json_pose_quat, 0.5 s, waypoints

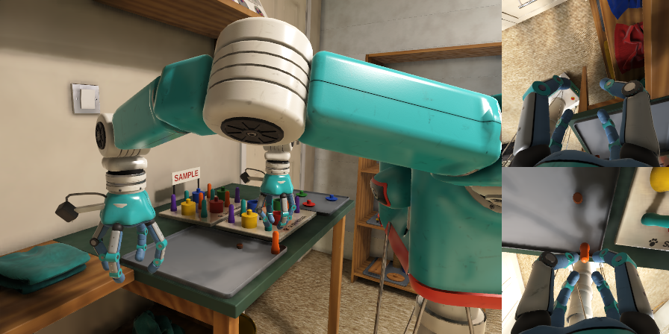R 381 -101 87, 1 0 -100, -83 -56 0, 31, tips 0 -22 123, 23 0 123, 0 22 123, -22 0 123. L 576 245 111, 0 0 -100, 99 13 0, 60, tips 0 37 123, 37 0 123, 0 -37 123, -37 0 123. Base. Camera 274 709 363, 21 -96 -16, -98 -21 1
{"right": {"position": [0.381, -0.101, 0.087], "rotation": [0.000, -0.883, 0.470, -0.004], "gripper": 0.031, "thumb": [0.000, -0.022, 0.123], "index": [0.023, 0.000, 0.123], "middle": [0.000, 0.022, 0.123], "ring": [-0.022, 0.000, 0.123]}, "left": {"position": [0.576, 0.245, 0.111], "rotation": [0.000, -0.659, -0.752, -0.003], "gripper": 0.060, "thumb": [0.000, 0.037, 0.123], "index": [0.037, 0.000, 0.123], "middle": [0.000, -0.037, 0.123], "ring": [-0.037, 0.000, 0.123]}, "base": [0.000, 0.000, 0.000]}

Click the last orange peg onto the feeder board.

{"right": {"position": [0.380, -0.100, 0.064], "rotation": [0.001, -0.881, 0.474, 0.001], "gripper": 0.032, "thumb": [0.000, -0.023, 0.123], "middle": [0.000, 0.023, 0.123]}, "left": {"position": [0.575, 0.244, 0.112]}}
